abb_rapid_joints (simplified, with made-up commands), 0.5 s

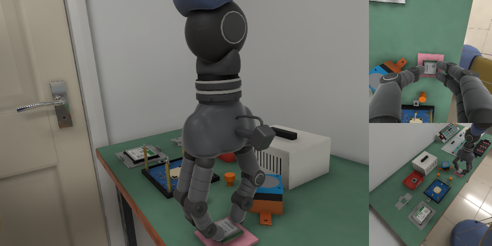R joints 130 37 -120 137 -65 19 -1, 531 -153 39, 0 0 -100, -99 -11 0, 25, tips 0 -25 177, 15 23 178, -15 23 178. Torso joints 513. Camera 363 -451 277, 35 90 -25, 92 -38 -8
MoveAbsJ [129.8,36.5,-119.7,136.5,-64.9,18.6,-0.8], v10, fine, tool0;
g_MoveTo 25.2;
Set_thumb [0.0,-24.5,176.8];
Set_index [15.2,23.1,178.3];
Set_middle [-15.2,23.3,177.8];
Set_torso [512.8];

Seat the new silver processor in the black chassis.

MoveAbsJ [129.7,36.5,-119.7,136.5,-64.8,18.4,-0.7], v10, fine, tool0;
g_MoveTo 13.6;
Set_thumb [0.0,-18.5,176.8];
Set_index [15.2,17.1,178.3];
Set_middle [-15.2,18.0,178.0];
